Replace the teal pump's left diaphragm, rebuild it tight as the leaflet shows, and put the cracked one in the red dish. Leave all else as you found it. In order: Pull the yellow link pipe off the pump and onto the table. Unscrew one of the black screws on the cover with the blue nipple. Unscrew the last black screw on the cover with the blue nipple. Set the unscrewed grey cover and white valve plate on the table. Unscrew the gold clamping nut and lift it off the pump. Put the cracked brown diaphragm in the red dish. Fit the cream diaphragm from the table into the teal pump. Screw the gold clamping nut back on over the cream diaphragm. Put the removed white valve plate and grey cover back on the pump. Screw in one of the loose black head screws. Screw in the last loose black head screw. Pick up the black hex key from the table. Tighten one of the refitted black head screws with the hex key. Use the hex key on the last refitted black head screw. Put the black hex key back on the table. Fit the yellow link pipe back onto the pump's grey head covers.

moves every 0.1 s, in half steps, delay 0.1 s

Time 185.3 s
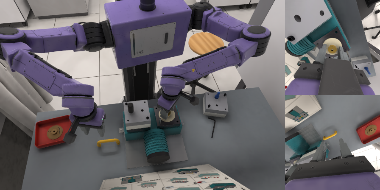C555 R459662323500600500401500515044e393607376 L526677351500600500548500588040e600616390

L502500501500340500500e483436516
L502500501500342500500
L502498501500342500500e477438517
L501498498500342500500
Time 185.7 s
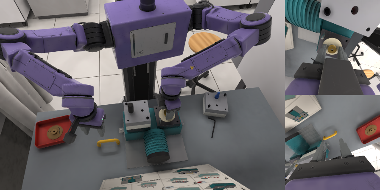C555 R459662323500600500401500515044e393607376 L526677351500600500461500592040e597605393

L501498498500340500500e466438521
L500500500500340500500
L500498500500340500500e459440526
L500498500500342500500
